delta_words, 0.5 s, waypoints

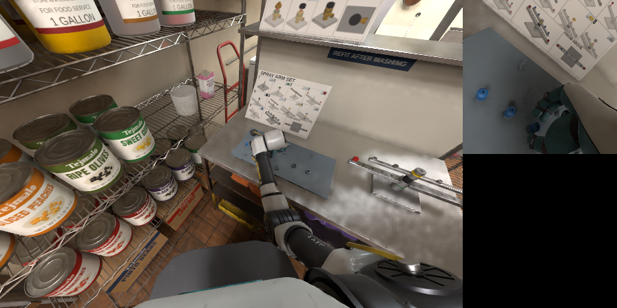R 215 610 533, 0 100 0, 54 -1 84, 25, tips 15 27 125, 24 67 125, 6 67 125, -10 40 66, -21 39 60. Base. Camera 1525, 0 76 66, 100 0 0

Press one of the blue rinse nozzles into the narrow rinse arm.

R near 1 close 17t500509500i500490500m500491500l500500500 B500500500
